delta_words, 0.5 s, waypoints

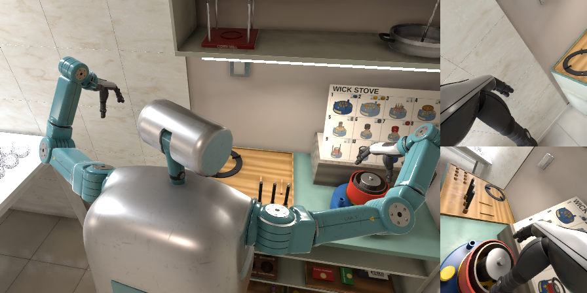R 516 718 759, 0 100 1, -56 -1 83, 96, tips 16 -12 123, 24 106 124, 7 107 125. L -425 583 988, 0 100 0, -32 0 -95, 96, tips 15 12 123, 21 -106 124, 4 -106 125. Base. Camera 940, -1 62 78, 100 2 0

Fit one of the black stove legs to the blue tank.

R left 107 up 2 away 3 tipaway 0 close 40t500527501i500474501m500479500 L right 0 B500500500
